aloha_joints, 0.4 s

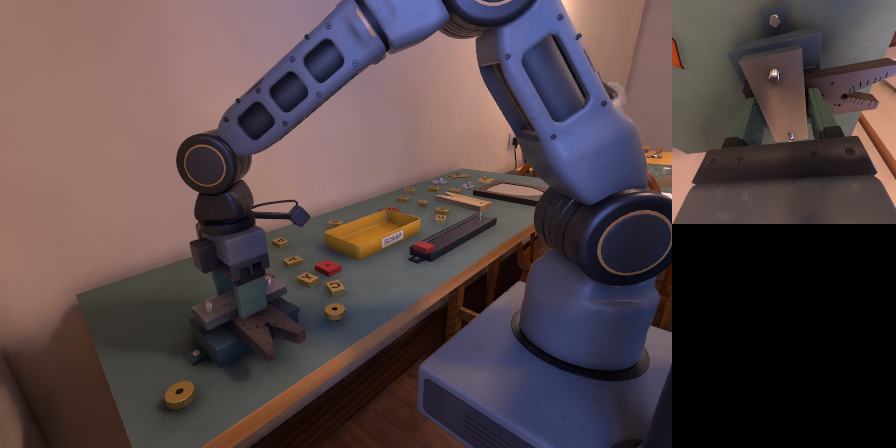R joints -46 26 100 0 55 -45, 382 331 60, -1 -1 -100, -100 -1 1, 55. Torso joints 435. Base. Camera -29 500 316, 71 -61 -35, -66 -75 -5
[-0.800, 0.452, 1.742, 0.000, 0.959, -0.778, 0.59, 0.435, 0.000, 0.000, 0.000]

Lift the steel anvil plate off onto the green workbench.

[-0.800, 0.445, 1.739, 0.000, 0.969, -0.777, 0.36, 0.435, 0.000, 0.000, 0.000]
